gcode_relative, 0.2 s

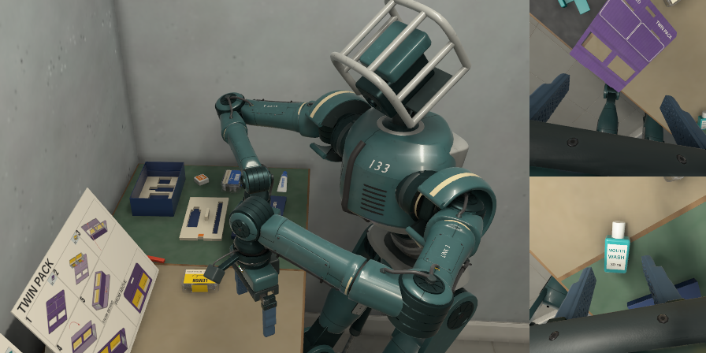R 294 -189 76, -1 -1 -100, 67 -74 0, 56. L 467 177 258, 0 0 -100, 0 -100 0, 110. Base. Camera 783 916 1061, -35 -77 -54, -90 43 -2

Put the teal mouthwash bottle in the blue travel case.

T1 G91 G1 X-1.6 Y1.5 Z-18.2 A0.2 B-0.5 C-11.7 S56.4
